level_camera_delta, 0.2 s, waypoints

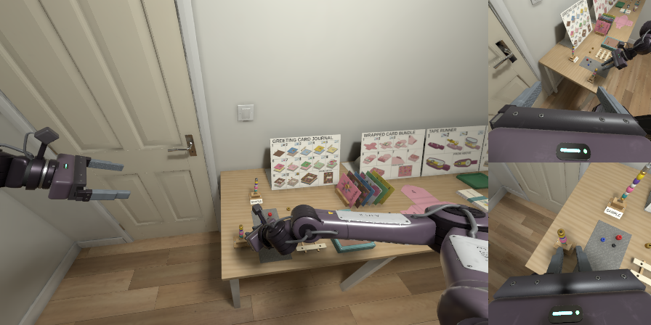R 29 595 313, -35 80 49, 78 -4 63, 25. L -335 315 314, 62 62 48, 59 5 -81, 110. Base. Camera 735, 0 63 78, 100 0 0

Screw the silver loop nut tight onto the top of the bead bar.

R522514501493488490500 L500501501 B500500500
